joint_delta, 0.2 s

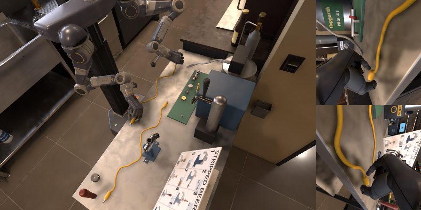R joints -21 -19 2 124 -46 -77 1, 356 -282 16, 1 -70 -72, 100 5 -3, 16, tips 15 24 124, 15 67 125, 6 43 74, -10 40 66, -21 39 59. L joints 43 73 -130 120 11 -102 71, 389 253 17, 8 69 -72, -99 16 4, 18, tips 15 -22 125, 15 -68 126, 6 -43 74, -10 -40 66, -21 -39 60. Torso joints 591. Base. Camera 796 -612 893, -34 45 -83, 87 49 -9

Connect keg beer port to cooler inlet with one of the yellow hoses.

R500499499496498502505496t500503500i500495500m500500500r500500500l500500500 L499499499497499502501493t500495500i500507500m500500499r500500500l501500499
